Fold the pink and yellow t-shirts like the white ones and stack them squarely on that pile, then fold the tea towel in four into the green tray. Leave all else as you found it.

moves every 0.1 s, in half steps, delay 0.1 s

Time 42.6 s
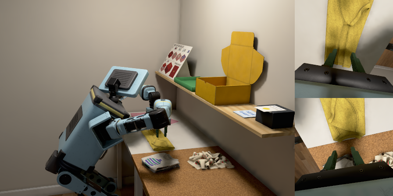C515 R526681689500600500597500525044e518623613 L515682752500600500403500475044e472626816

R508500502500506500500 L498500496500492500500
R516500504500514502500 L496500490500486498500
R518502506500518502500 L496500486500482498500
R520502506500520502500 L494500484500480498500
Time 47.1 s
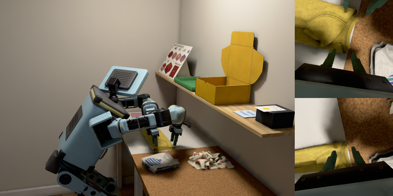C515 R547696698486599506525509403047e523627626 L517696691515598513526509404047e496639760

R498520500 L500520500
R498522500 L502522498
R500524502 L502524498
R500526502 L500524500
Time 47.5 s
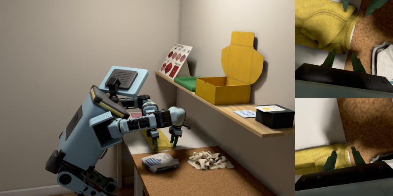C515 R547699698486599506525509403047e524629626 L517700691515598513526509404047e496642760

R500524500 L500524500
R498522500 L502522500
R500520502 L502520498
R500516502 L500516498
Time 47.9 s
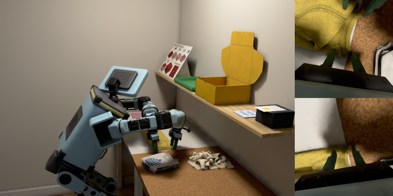C515 R547705698486599506525509403047e525632626 L517705691515598513526509404047e496645759

R500510500 L500510500
hold
hold
R500504502498500500496 L500504502500500500496
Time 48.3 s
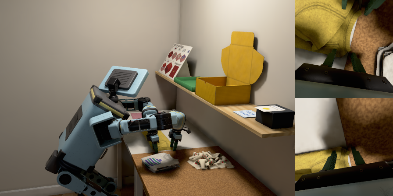C515 R547707698486599506525509404047e525633626 L517707691515598513526509404047e496646759

R498504504498500500491 L500504506500500500491
R498504506 L500504508
R498504506500502500493 L498502508500500500495
R498504506 L498502508
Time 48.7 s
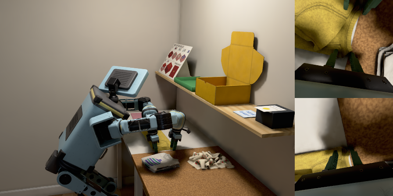C515 R547707699486599505525508404038e525633627 L517707691515598513526508404038e496646760

R498504504500500502496 L500504506500500500493
R498504504 L500504506
R498504504500500500494 L498504506500500500495
R498504506 L498504506
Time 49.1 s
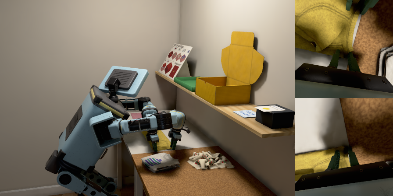C515 R546707700486599506524509403027e525633628 L517707693515598513526508404026e496646761

R498504506498500500496 L500504506500500500495
R498504506 L500504508
R498504506500500500494 L498504506500500500495
R498504506 L498504506
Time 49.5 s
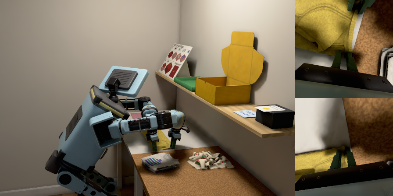C515 R546707702486599505524509403017e525633629 L517707694515598513526509404017e496646763

R498504504500500502494 L500504506500502502494
R498504506500500502494 L498504508500500502494
R498506506 L498506508500500500500
hold
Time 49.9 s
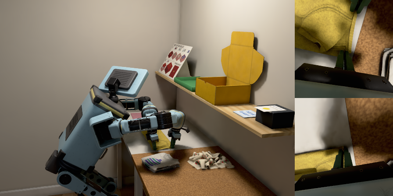C515 R546706703486599506524509403005e525633630 L516707695514598513526509404005e496646764

R500506502
R500506502498500500490
hold
R500506500500500500500
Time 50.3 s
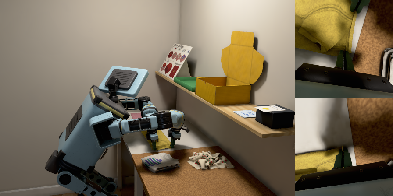C515 R545706703486599505524509403004e526633631 L516707695515598513526508404005e496646764

hold
hold
R500494502 L500494506
R500482504498500500500 L498482508
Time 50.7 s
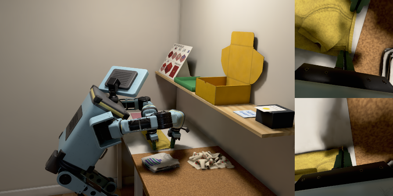C515 R545706703486599506524509403004e526633631 L516707695515598513526508404005e496646764

R498472508 L498472508498500500500e498480510
R498466510498500500500e494478512 L498466508e494474514
R498462512498500500500 L496462512498500498500
R496460514496500498500 L496460514496500498500
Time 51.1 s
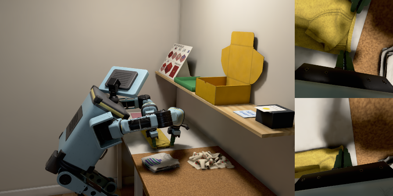C515 R545701705486599504525508403004e525630632 L516701697515598512526508404004e496642767

R494460518496500498500 L494460518496500500500
R494458522496500498500 L494458522496500500500
R494460526494500498500 L492460526496502500500
R492462528494500500500 L492462528496502498500
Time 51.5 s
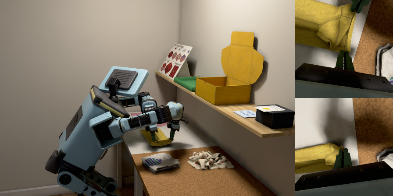C515 R544692709487599502525505403004e524625636 L515692701516598509526505403004e495638772

R492466530494500500500 L492466530494500498500
R492470532494500498500 L490470530494500500500
R490474534494500498500 L490474532496500500500
R490476534496500498500 L492476534496500498500
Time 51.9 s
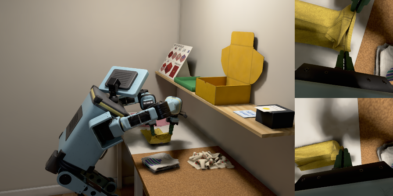C515 R542685715488599497525500403004e523621645 L513685707517599505525500403004e493635781

R492480532496498498500 L492482534494500498500
R492484530496498498500 L490484532
R492488530496500498500 L490488528496500500500e484490534
R492490524 L492490524e486492528
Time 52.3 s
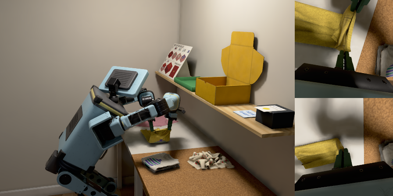C515 R541680722489599494526497403004e521620653 L511680715518598501525496403004e490634790

R494494514498500500500 L496494514
hold
hold
hold
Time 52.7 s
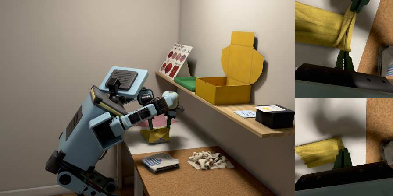C515 R539679726489599492525495403004e520619657 L510679718518598500525495403004e488633794

hold
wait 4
B500501500
B500504500
B500510500
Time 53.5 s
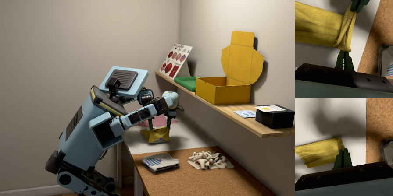C515 R539679726489599492525495403004e520619657 L510679718518598500525495403004e488633794

B500517500
B500524500
B500529500
B500532500
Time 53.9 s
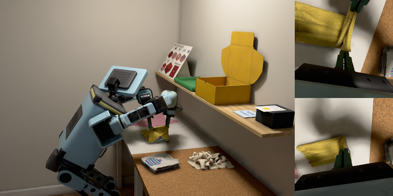C515 R537679734489599492525495403004e518619664 L508679726518598500525496403004e487633800

B500533500
B500533500
B500532500
B500529500
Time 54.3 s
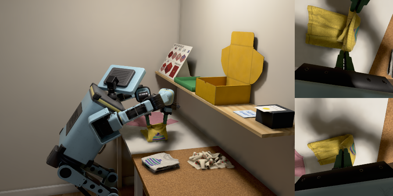C515 R534679748489599492525495403004e515619678 L505679740518598500525495403004e483633814

B500525500
B500520500
B500513500
B500506500
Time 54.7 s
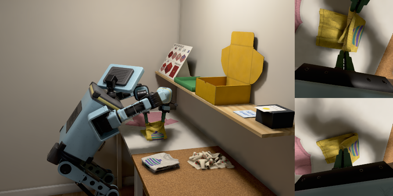C515 R531679758489599492525495403004e512619689 L502679750518598500525495403004e480633825

hold
hold
hold
hold
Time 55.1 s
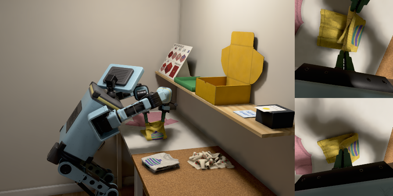C515 R531679758489599492525495403004e511619690 L502679751518598500525495403004e480633827

hold
hold
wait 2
Re506512498
Re514530496
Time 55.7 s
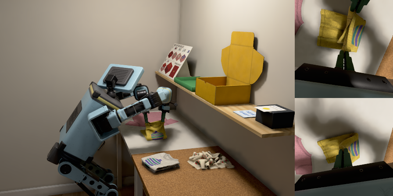C515 R531679759489599492525495403004e511619690 L502679751518598500525495403004e480633827

Re518542494
Re516542496
Re514544496
Re514550502
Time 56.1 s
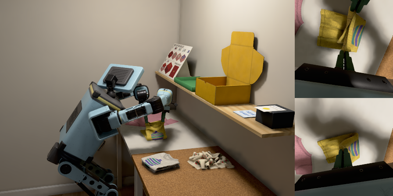C515 R531679759489599492525495403004e515627689 L502679751518598500525495403004e480633827

Re512550504
Re510544504
R498502508e502530512 L498502506
R496506516498500498500e498512524 L496506516498500500500
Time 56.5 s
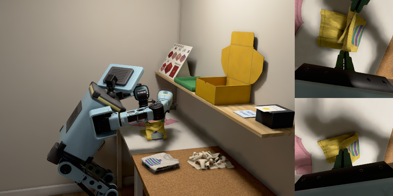C515 R531679759489599492525495403004e517637689 L502679751518598500525495403004e480633827

R494508524496500498500e494502530 L494510524496500498500
R494512526494500498500 L492512526494500498500
R492514528 L492512528494502498500
R492514530496500498500 L492514530494502498500
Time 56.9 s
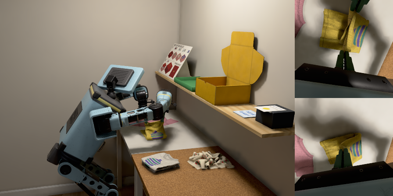C515 R530681764490599489525492404004e516639695 L501681756519598497525492403004e478636832

R492520530494500498500 L490520532
R490522532494498496500 L490522532494500500500
R490526530494498496500 L490524530492500498500e473516542
R492528530494500498500 L490526530494500498500
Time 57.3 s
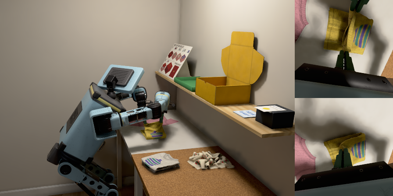C515 R528685771492599485526488404004e514640703 L499685763520598492524487404004e474640841

R492530530494500498500 L492530528494500498500
R492536526492500498500 L492536526494502500500
R494532522494500498500 L494532522494502498500
R496530518494500498500 L494530518492500498500
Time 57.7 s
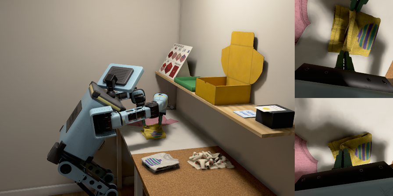C515 R526692777492598480526482405004e510642712 L497692769521597488523483404004e468645850

R496530514494500498500 L494530514494500498500
R496530512494498498500e486524524 L496530512494500498500
R498520508496498498500e492526518 L498528508494500498500
R500508504e496512506 L496524506
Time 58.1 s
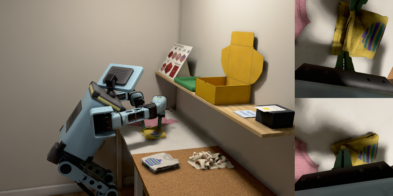C515 R526699780494597475526478406004e507647719 L497699772522596483523478405004e464651855

L498514504498500500500
L500506502
hold
L500500500
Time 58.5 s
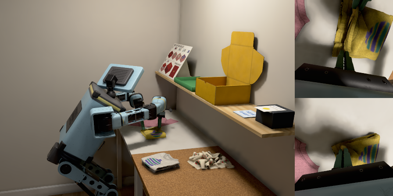C515 R526699780494597475526478406004e506648719 L496702773522596481523476406004e462654857

R500500500500500500518 L500498500500500500518
R500498500502502500500 L500498500502500500500
R498496502504502502500 L500500504504500500500
R498494504506500502500 L498500506506500502500
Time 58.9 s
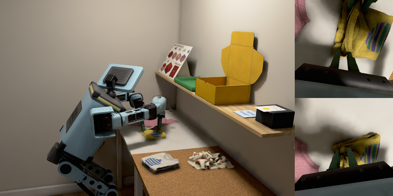C515 R526699780494597476525479406022e507648719 L496701773522596482523477405022e462654857

R498494506508500502500 L498498506508500502500
R498494506510500502500 L498498504508500502500
R498494506508500502500 L500498504508500502500
R498496508508500502500 L498498508508498504500
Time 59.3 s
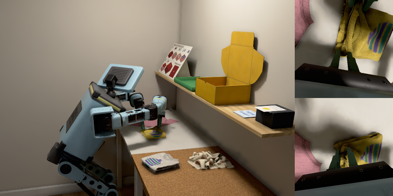C515 R525697781492598482526485405022e508648717 L496701774521597488523483404022e463652855

R498498510510500504503 L496500512510498504500
R496500512510502504500 L496502512512500504500
R496500512510502504500 L496500512512500504503
R496500514512500504500 L496498514510498502500
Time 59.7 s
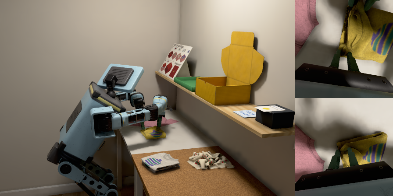C515 R525697783490599489525492404025e509648715 L495701777519598495524491403022e465651854

R496500514512500502500 L496500516510498502500e502484498
R496500516512500502500 L496500516512500504500
R496500518510502504503 L496498516512500504500
R496498514510502504500 L496496514510498502500
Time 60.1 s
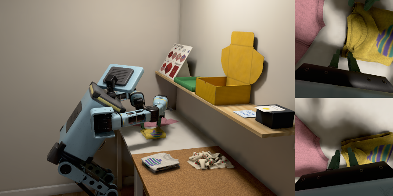C515 R524697787488599498525501403025e510649714 L494701780517598504525499403025e466648853

R496496510510500502505 L496496510510498502505
R498486502506500502500 L498486504506500502500
R500476498502500502504 L502472498502500502504
R502466494 L504462494
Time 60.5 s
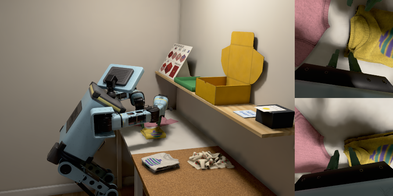C515 R524695788486599503524507403034e511650712 L494698782516598509525505403034e467646851

R504462490500500500504 L502458490500500500504
R506466484 L504462486
R506474480500500500504 L506470480502500500504
R508480468 L510478470
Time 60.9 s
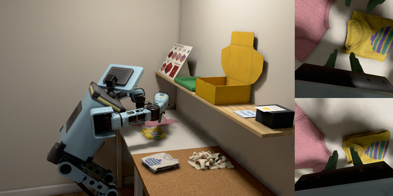C515 R524687786486599504525507403042e511646710 L495690779515598509526505403042e468641849

R511480456502500500504 L511480456500500500504
R515482446 L515482446500500500500
R517486440502500500504 L517486440502500500504e535482442
R517490440 L517490440e533482438
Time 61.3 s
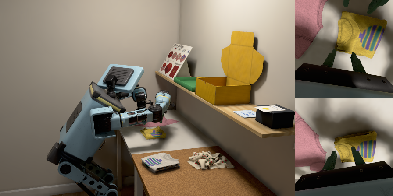C515 R527683776487599505525508403050e515645701 L497686769515598510525506403050e474638841

R517494440500500502503 L517494442502500500503e529488442
R515498444500500502500 L515498446e525494446
R513502448500500502503 L515498448500500500504e521494448
R513500450 L515498450500500500500
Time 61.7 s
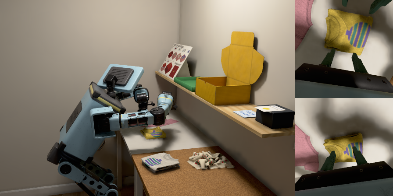C515 R530682763486599506524509403056e518645688 L500685756515598512525508404057e480635827

R513502450502500500504 L513500450502500500503
R513500452 L513500450
R513500452 L515500452
R510500466 L510500466500500500500
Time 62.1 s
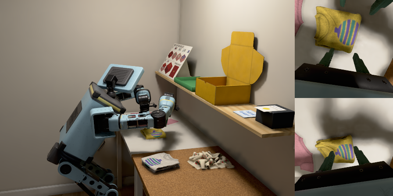C515 R533682752486599507524510404060e520646677 L503684745515598513525509404060e484634816

R504502486
hold
L500500502
hold
